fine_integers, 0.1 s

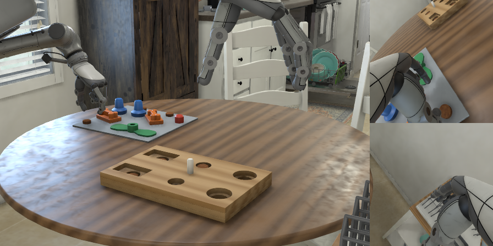R 562 -410 330, -1 0 -100, 87 -50 -1, 104, tips 9 -10 133, 25 112 135, 7 113 135, -11 113 131. L 510 488 51, 0 0 -100, -54 84 0, 35, tips 14 -16 126, 17 -86 127, 7 -47 80, -11 -43 71. Base. Camera 242 -993 470, 34 89 -30, 93 -36 -1
56154,-41003,32957,-27169,-15685,59,10370,876,-999,13307,2490,11225,13492,653,11268,13534,-1138,11308,13134,50981,48764,5058,-8889,30120,-17,3452,1362,-1562,12567,1650,-8569,12672,707,-4699,8033,-1087,-4327,7130,0,0,0

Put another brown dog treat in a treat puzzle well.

56159,-40991,32958,-27175,-15686,65,10370,877,-993,13308,2491,11221,13493,655,11266,13535,-1140,11305,13136,50235,50542,4561,-11227,29338,-18,3477,1368,-1488,12589,1651,-8584,12675,708,-4700,8044,-1087,-4327,7140,25,10,-1
